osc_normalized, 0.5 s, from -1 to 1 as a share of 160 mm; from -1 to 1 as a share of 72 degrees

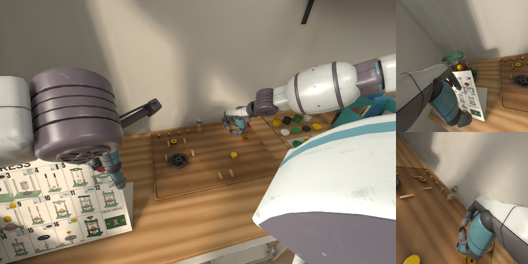R 455 -683 63, 4 -1 -100, 96 -26 4, 6, tips 24 38 134, 27 73 136, 9 56 79. L 500 -133 296, 0 0 -100, -100 1 0, 46, tips 21 -12 153, 21 -103 155, 8 -54 93. Base. Head -52 42. Camera 181 -66 638, 46 -59 -66, -79 -62 0

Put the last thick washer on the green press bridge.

[0.421, 0.548, 0.450, 0.011, 0.000, -0.008, 1.00, 0.000, 0.000, 0.000, 0.000, 0.000, 0.000, 0.000, 0.000, 0.000, 0.000, 0.000, 0.000, 0.000, 0.000, 0.000, 0.23, 0.000, 0.000, 0.000, 0.000, 0.000, 0.000, 0.000, 0.000, 0.000, 0.000, 0.000, 0.000, 0.000, 0.000]
